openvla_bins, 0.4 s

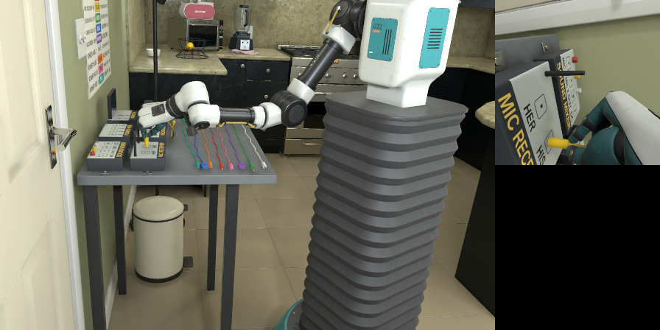R -315 -94 1392, -38 45 81, -90 2 -43, 0, tips 13 37 125, 17 52 126, 6 45 63, -10 43 56, -22 42 51. Base. Camera 1338, 6 -94 -34

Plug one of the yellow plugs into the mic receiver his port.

128 126 127 128 128 128 0 128 125 129 128 132 130 128 128 128 128 127 129 128 128 128 128 128 128
